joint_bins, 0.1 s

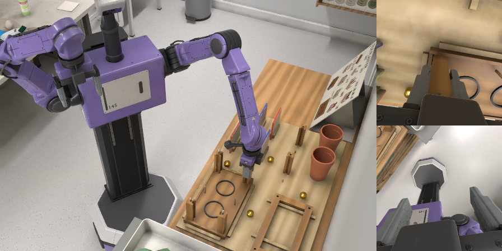R joints 170 28 50 75 41 -159 107, 374 -200 600, 0 0 -100, 0 -100 0, 94. L joints 135 18 0 97 -10 -45 52, 516 331 96, 0 0 -100, 60 -80 0, 30. Torso joints 760. Base. Camera 1375 -339 1454, -63 30 -72, 45 89 -1

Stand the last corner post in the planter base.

128 128 128 128 128 128 128 255 128 128 128 128 128 128 128 127 128 128 128 128
